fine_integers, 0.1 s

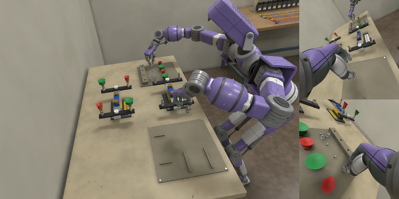R 565 -526 49, 5 2 -100, 86 50 5, 5, tips 15 31 124, 17 59 126, 7 44 66, -10 41 58. L 506 247 196, 0 0 -100, -38 93 0, 42, tips 15 -18 124, 24 -75 126, 6 -75 125, -10 -40 66. Base. Camera 706 982 825, -5 -80 -60, -99 13 -9
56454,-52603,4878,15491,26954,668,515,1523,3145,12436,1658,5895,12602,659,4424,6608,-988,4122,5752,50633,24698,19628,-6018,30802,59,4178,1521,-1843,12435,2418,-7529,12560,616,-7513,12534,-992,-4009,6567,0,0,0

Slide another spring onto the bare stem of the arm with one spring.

55122,-47557,6279,15462,26958,700,0,1606,4033,12216,1771,4980,12329,659,4428,6350,-988,4206,5585,50610,24697,19600,-6016,30801,63,4159,1513,-1863,12433,2420,-7518,12560,612,-7488,12537,-994,-3994,6568,-18,11,3
